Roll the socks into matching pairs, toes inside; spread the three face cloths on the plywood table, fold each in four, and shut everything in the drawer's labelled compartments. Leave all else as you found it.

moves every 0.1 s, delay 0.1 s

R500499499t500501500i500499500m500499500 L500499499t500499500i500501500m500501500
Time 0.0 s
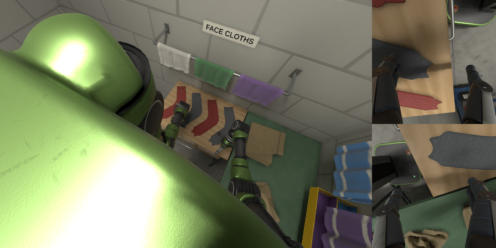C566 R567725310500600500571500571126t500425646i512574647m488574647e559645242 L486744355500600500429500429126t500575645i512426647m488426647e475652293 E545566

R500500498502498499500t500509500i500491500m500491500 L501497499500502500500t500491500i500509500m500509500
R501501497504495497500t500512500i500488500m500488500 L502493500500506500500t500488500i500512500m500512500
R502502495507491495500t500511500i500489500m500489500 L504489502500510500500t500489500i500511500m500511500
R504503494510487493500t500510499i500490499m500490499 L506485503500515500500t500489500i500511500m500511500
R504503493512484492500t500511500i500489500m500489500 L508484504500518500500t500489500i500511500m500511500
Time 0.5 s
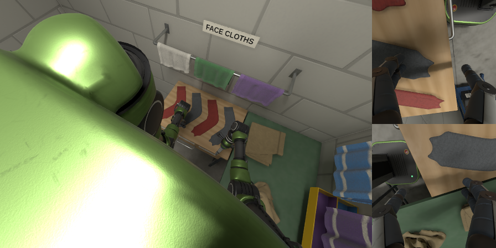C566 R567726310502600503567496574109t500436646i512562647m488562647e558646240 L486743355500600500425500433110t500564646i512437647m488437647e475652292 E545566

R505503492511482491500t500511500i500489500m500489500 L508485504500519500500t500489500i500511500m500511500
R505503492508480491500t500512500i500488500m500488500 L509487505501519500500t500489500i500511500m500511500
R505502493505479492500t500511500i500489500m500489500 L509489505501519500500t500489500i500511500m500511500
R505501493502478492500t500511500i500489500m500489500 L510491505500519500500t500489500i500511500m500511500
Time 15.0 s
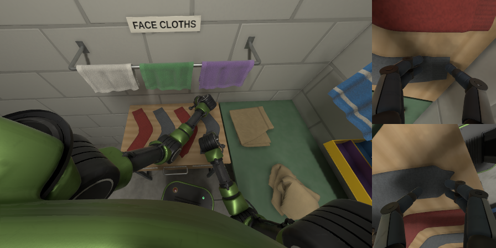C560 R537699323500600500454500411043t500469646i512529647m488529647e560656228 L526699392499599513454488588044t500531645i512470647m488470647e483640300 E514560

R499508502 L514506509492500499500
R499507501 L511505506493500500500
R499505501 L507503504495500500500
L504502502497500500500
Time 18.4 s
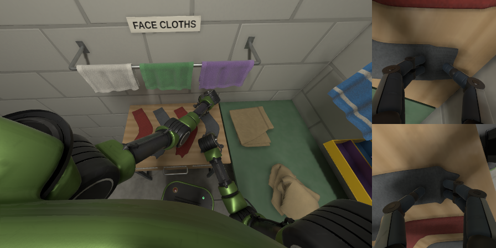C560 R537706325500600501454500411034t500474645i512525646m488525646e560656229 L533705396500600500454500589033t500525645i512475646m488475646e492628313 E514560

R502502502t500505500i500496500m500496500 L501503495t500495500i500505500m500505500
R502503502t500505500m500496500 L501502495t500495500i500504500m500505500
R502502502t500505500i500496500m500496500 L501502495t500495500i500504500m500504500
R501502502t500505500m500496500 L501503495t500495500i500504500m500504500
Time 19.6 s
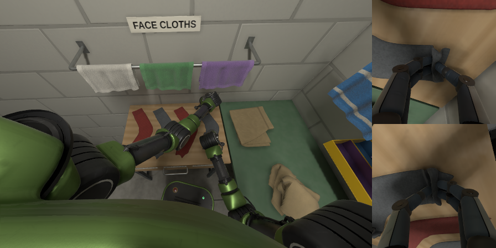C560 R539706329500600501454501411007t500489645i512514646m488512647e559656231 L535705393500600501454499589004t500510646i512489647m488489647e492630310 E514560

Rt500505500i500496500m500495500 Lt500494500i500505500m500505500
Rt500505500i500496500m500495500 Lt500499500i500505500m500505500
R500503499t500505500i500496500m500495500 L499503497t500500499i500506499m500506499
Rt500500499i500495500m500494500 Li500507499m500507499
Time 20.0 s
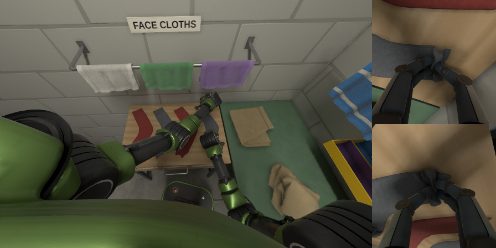C560 R539705329500600501454501411000t500493646i512510647m488509647e559656232 L535705392500600501454499589000t500509646i512492647m488492648e492630310 E514560

Rt500500499i500495500m500498499 Li500507499m500507499
Ri500494500 Lm500507499
Ri500494500 Lt500488495i500508496m500509496
Rt500501500i500496500 Lt500478488i500516491m500516491
Rt500510495i500492496m500491496 Lt500470482i500521487m500522487
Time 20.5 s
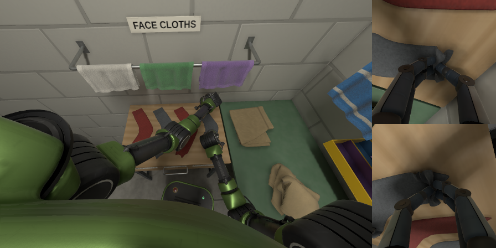C560 R538705325500600501454500411000t500491646i512506647m488508647e558656228 L534705388500600501454499589000t500511646i512496647m488496647e491630306 E514560

Rt500520489i500485492m500484492 Lt500471483i500521488m500521488
Rt500527483i500479488m500478489 L499502499t500472484
hold
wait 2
R500498498501501502500 L499498499502500500500
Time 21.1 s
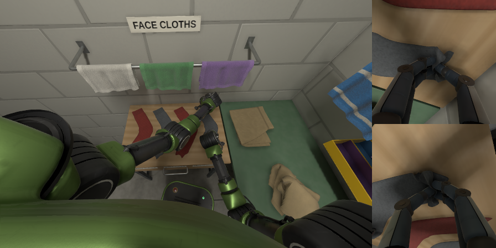C560 R539706329500600501454500411000t500493645i512505646m488505646e559656232 L535705392500600500454499589000t500509645i512495646m488496647e492630310 E514560

R500494498502501504500 L498494498505500500500
R500488498504501507500 L498488498509500500500
R499483498506501509500 L497482497512500500500
R498479498506501510500 L496479496513500500500
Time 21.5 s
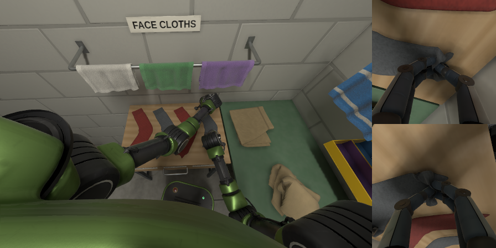C560 R538704328496600502453500412000t500493645i512505646m488505646e559656229 L535704391500600505454495589000t500509645i512495647m488497647e490633306 E514560

R497479497506501509500 L496479496512500500500
R496479497506501509500 L495481497511500501500
R495480496505501508500 L495482498510500501500
R495480495505501508500 L494482497510500501500
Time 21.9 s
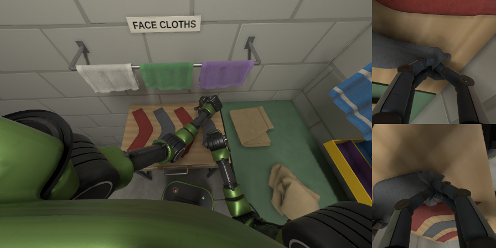C560 R538697328485598510452501412000t500493645i512505646m488505646e560656225 L534697391500598519454483587000t500509645i512496646m488497646e486639299 E514560

R494480494505501508500 L493482496510500500500
R494481493505501507500 L493483495510500500500
R493483493504501507500 L493485496509500500500
R494486494504501506500 L494488496507500501500
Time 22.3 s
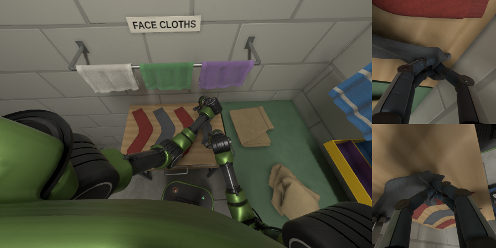C560 R535690326476596516451502413000t500493645i512505646m488505646e561656221 L531691390499595531454472584000t500509645i512496646m488497646e483643294 E514560

R496490496 L495492497505500500500
R497494497t500525485 L497495498
R498497498501500501500 L498497499502500500500
hold
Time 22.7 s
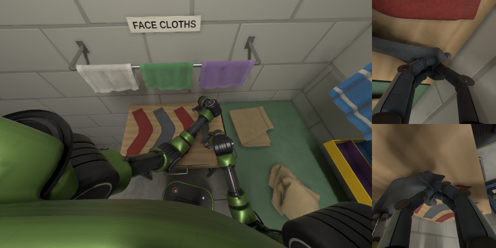C560 R534687326472594519450502413000t500493645i512505646m488505646e562655219 L530688390499593537454467583000t500509645i512496646m488497646e481645291 E514560

hold
hold
B500501500
B498507500
B495518500
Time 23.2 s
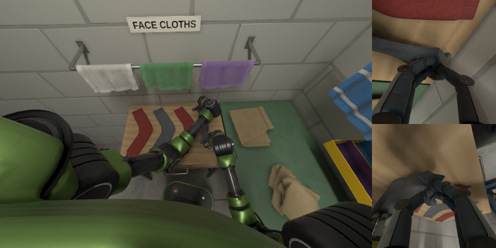C560 R534687325471594520450503413000t500493645i512505646m488505646e562655218 L530688390499593537454466582000t500509645i512496646m488497646e481646291 E514560

B491531500
B488542500
B486551500
B484556500
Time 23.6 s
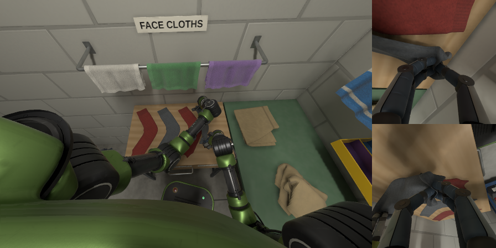C560 R529684323471594520450502413000t500493645i512505646m488505646e557653216 L525685388498593537455466582000t500509645i512496646m488497646e475643288 E514560

R500500500 B483559500
B483560500
B484559500
B485554500
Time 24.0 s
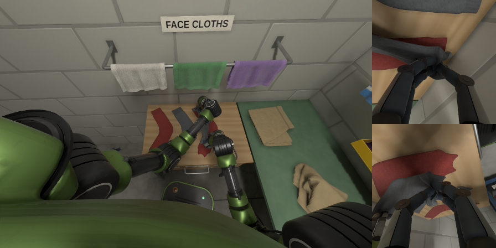C560 R530686330471594519451503413000t500493645i512505646m488505646e556655223 L526688395498593537454466582000t500509645i512496646m488497646e474645295 E514560

B486547500
B489539500
B492528500
B496516500
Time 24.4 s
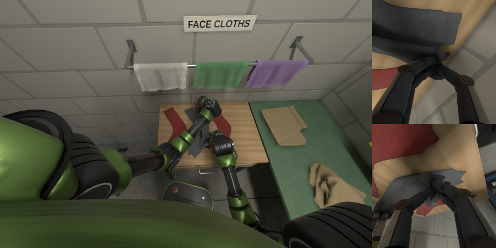C559 R529688329472594520450503413000t500493645i512505646m488505646e555657222 L524689394499593537454467582000t500509645i512496646m488497646e474647295 E514560

hold
hold
hold
hold
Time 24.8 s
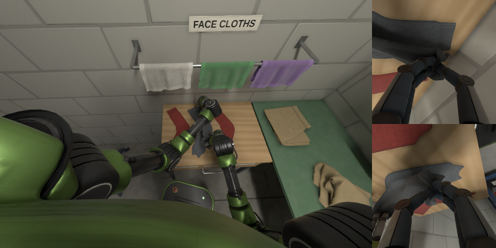C560 R533688324471594520449503414000t500493645i512505646m488505646e560656216 L530689389499593537455467583000t500509645i512496646m488497646e480646290 E514560

R497498499500500500500
hold
hold
R500500499
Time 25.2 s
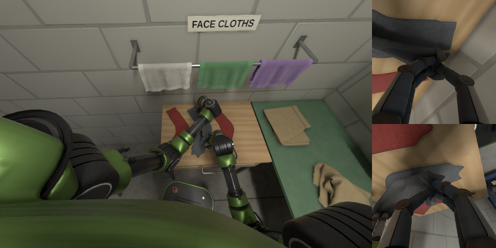C560 R532687324471594520449502414000t500493645i512505646m488505646e558656216 L528689389499593537455466583000t500509645i512496646m488497646e478646290 E514560

hold
hold
hold
hold
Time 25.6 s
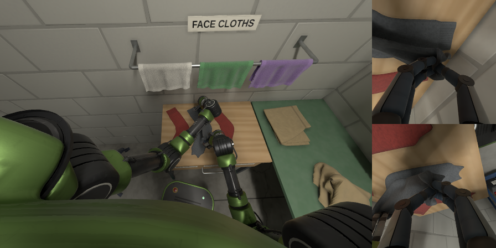C560 R532688324471594520449502414000t500493645i512505646m488505646e558656216 L529689389499593537455466583000t500509645i512496646m488497646e478646290 E514560

R500503500499500498500 L500502499499500500500
R501507500498499497500 L501505500497500500500
R501511501497499495500 L502509500495500500500
R501514502496499494500 L503512501493500499500
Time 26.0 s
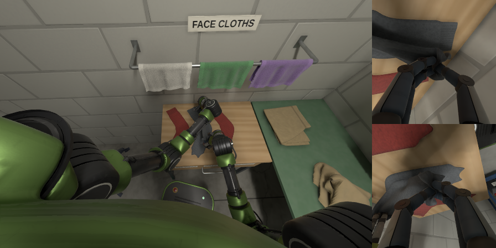C560 R532689324473595518449502414000t500493645i512505646m488505646e559656217 L529690389499594535455468584000t500509645i512496646m488497646e479646290 E514560

R500515502496499493500 L502513501492500499500
R500516502496499492500 L501514501492500499500
R499516501496499492500 L500514500491500500500
R498516502495499491500 L500513500491500500500
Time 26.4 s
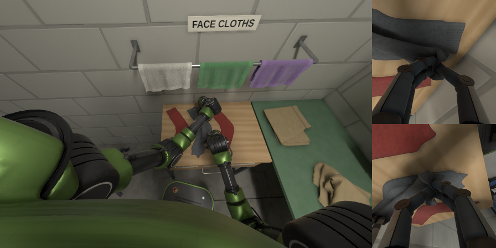C560 R533694325481597513451502413000t500493645i512505646m488505646e558657220 L530695389499596527455476586000t500509645i512496646m488497646e480644293 E514560

R496515502494499492500 L497513500490500500500
R493514502494499492500 L494513500490500499500
R489513502493499492500 L490513500489500499500
R486512501493499492500 L487512500489501499500
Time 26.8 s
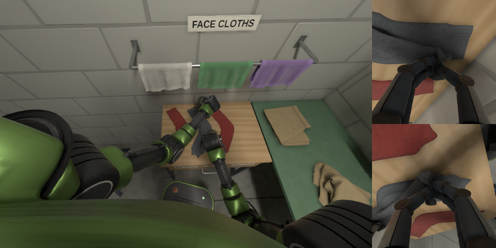C560 R532700326490599506452501412000t500493645i512505646m488505646e557657225 L529700389499599515455486588000t500509645i512495647m488497646e482641298 E514560

R484510500495499493500 L485510500490501499500
R484508499497500494500 L484508500492500499500
R484506499498500496500 L485506499494500500500
R485504499499500497500 L486504499496500500500
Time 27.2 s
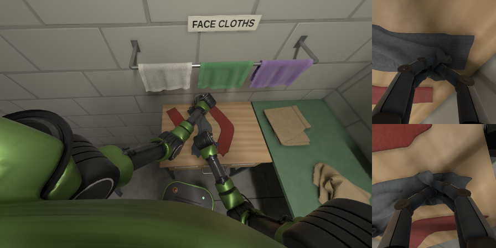C560 R527703326497600501452499412000t500493645i512505646m488505646e555657231 L525703389500600505456496590000t500509645i512495647m488497646e481640301 E514560

R487503499 L488502499497500500500
R491502499500500499500 L490501499498500500500
R494501499 L493500499
hold
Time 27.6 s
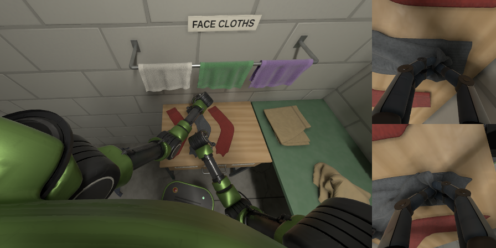C560 R523704326500600500452500412000t500493645i512505646m488505646e553657233 L520704389500600501455500590000t500509645i512495647m488497646e479640302 E514560

hold
hold
R500496499 L500496499
R499493499500500502500 L500493499
R499490499500500503500 L499491499
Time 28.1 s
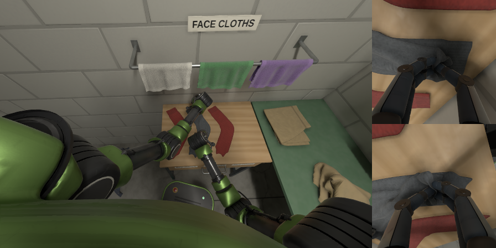C560 R523704326500600500452500412000t500493645i512505646m488505646e553657234 L520704389500600500456500590000t500509645i512495647m488497646e479641302 E514560

R497490498500500504500 L498490498499500500500
R494493499 L495493498
R491497500500500502500 L493496497
R490500500 L492500497
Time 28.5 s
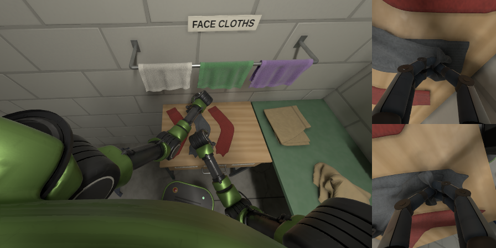C560 R522701326496600500452498412000t500493645i512505646m488505646e553657233 L519701389500600500456500590000t500509645i512495647m488497646e478641301 E514560

R492503500500500499500 L494502498
R495505500500500497500 L496506499
R497508500501500496500 L498508499
R499508499 L499508499
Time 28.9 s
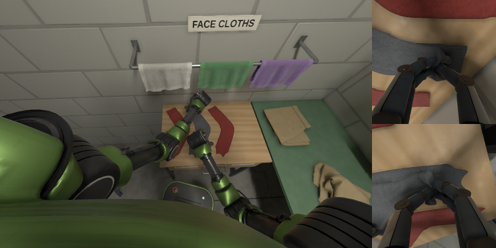C560 R519702326496600500452498412000t500493645i512505646m488505646e553657235 L517702388500600499456501590000t500509645i512495647m488497646e477642300 E514560

R499508499500500498500 L500507499
hold
R500502499500500499500
hold
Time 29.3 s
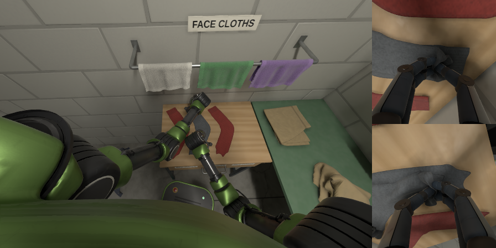C560 R519705326500600500452500412000t500493645i512505646m488505646e552657235 L517705388500600499455501590000t500509645i512495647m488497646e477642301 E514560

R500500499
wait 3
R499500498i500481489m500481490 L499500500t500473485m500520489
R499500497t500514491i500491494m500491494 L498500501t500484491i500510494m500509494
R498500496t500493499i500510500m500510500 L498500502t500505498i500490499m500489499
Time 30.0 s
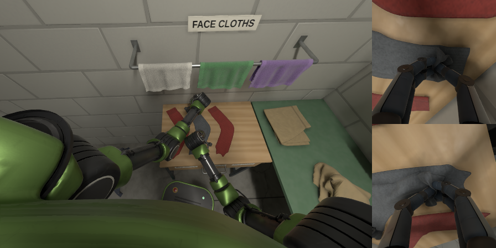C560 R519705326500600500452500412000t500493645i512505646m488505646e552657235 L517705388500600499456501590000t500509645i512495647m488497646e477642301 E514560

R498499496t500478501i500521501m500521501 L498499503t500520500i500480500m500477500
R498499496t500475502i500525501m500525501 L498499503t500524501i500476500m500473500
R498499496i500520501 L498499503t500520502i500479501m500479501
R498500496t500491500i500510500m500510500 L498499502t500509501i500489501m500490501
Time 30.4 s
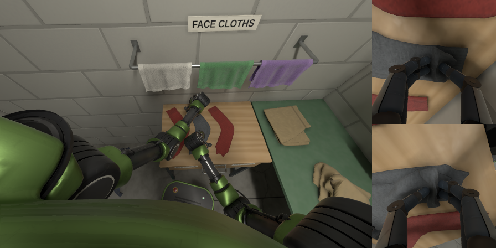C560 R518705325500600500452500412027t500477645i512520647m488521646e552657235 L517705389500600499456501590026t500523645i512481646m488480646e477641301 E514560

R498500495t500498500m500503500 L498499502t500502500
L498499502i500499500
R498499496 L498499503
R498499496 L498499503
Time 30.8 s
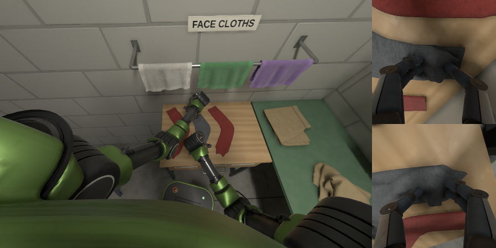C560 R518705324500600500452500412044t500469645i512530647m488530646e553657234 L516705390500600499456501590044t500531645i512470647m488469647e477641302 E514560

R498499496 L498499503
R498500496 L498500502
R498500496 L498500502
R498500496 L498499502
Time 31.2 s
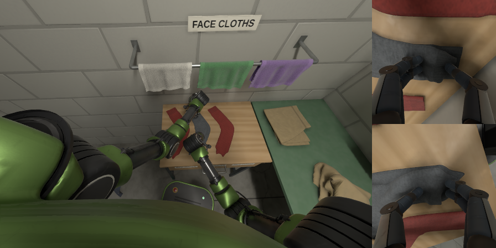C560 R517705323500600500452500412044t500469645i512530647m488530646e553657233 L515705391500600499456501590044t500531645i512470646m488469647e477640303 E514560

R498499496 L498499502m500501499
hold
hold
hold
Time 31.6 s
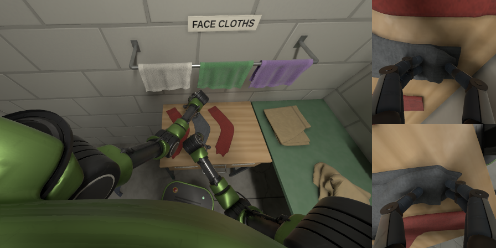C560 R516705322500600500452500412044t500469645i512530647m488530646e553657233 L515705392500600499456501590044t500531645i512470646m488470646e477640304 E514560

R500497499 L500496499503500500500
R500493499 L499492497505500500500
R500491498 L497487493509500499500
R499490498500499500500 L494484488512501497500
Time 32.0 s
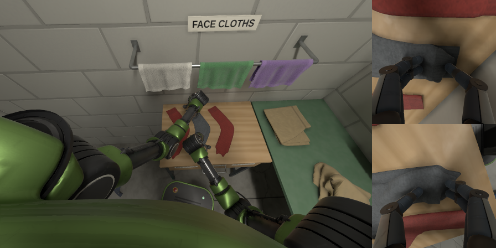C560 R516704322500600500452500412044t500469645i512530647m488530646e553657233 L515704392500600503455498590044t500531645i512470646m488470646e477641302 E514560

R498492497 L488483480515502495500
R498494495500498500500 L482483473517503492500
R497495494500498500500 L475484465518504491500
R497497493500497500500 L471485461518504490500
